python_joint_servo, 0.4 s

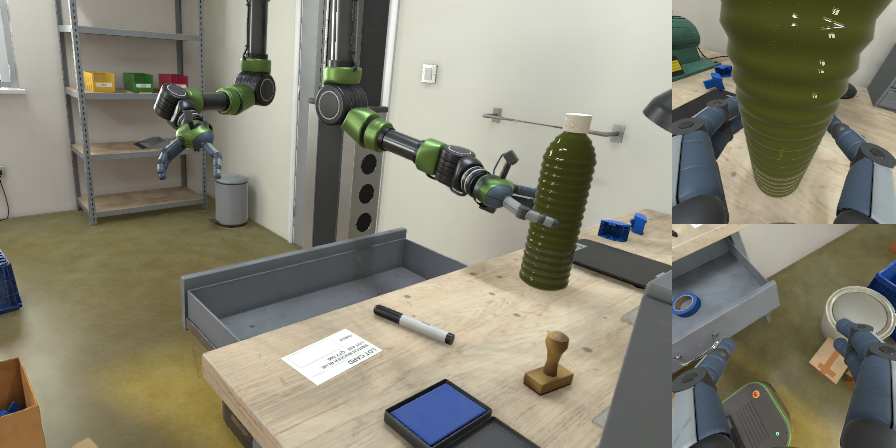R joints -22 -6 98 60 -85 33, 428 89 263, 41 65 -64, 84 -54 0, 111, tips 0 -65 146, 12 64 146, -12 64 146. L joints 101 -6 87 88 -29 5, 2 774 293, -37 91 -21, 93 37 0, 83, tips 0 51 145, 12 -49 147, -12 -49 147. Torso joints 816. Camera 889 1208 550, -60 -73 -32, -78 62 6
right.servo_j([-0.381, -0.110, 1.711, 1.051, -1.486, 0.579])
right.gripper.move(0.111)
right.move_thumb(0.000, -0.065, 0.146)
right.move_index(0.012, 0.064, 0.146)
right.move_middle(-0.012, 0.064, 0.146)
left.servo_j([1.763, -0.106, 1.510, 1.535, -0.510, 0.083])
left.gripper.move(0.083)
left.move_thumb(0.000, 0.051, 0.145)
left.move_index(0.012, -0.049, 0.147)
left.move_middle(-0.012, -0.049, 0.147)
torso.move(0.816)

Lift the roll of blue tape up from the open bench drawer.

left.servo_j([1.764, -0.119, 1.523, 1.535, -0.511, 0.083])
left.gripper.move(0.065)
left.move_thumb(0.000, 0.040, 0.145)
left.move_index(0.012, -0.040, 0.147)
left.move_middle(-0.012, -0.040, 0.147)
